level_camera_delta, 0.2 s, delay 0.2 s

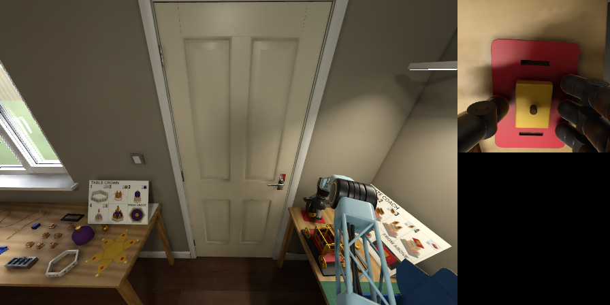R 615 913 767, 1 100 3, 17 -3 98, 53, tips 0 -40 175, 30 37 178, 0 37 178, -30 37 178. Base. Camera 940, 0 47 88, 100 0 0

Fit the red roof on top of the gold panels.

R500502500500500500483t500509500i500491500m500490500r500490500 B500500500
